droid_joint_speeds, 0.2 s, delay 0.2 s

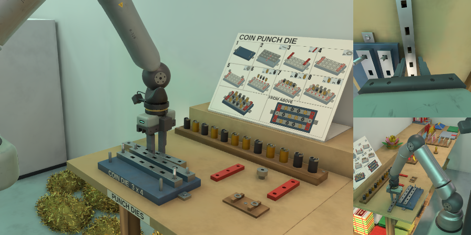R joints 18 39 -3 113 3 28 62, 483 -164 16, 0 0 -100, 100 9 0, 32. Torso joints 474. Base. Camera -116 -861 405, 67 69 -29, 72 -69 1

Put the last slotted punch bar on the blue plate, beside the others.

[-0.01, 0.00, 0.00, 0.00, 0.00, 0.00, 0.01, 0.71, 0.000, 0.000, 0.000, 0.00]
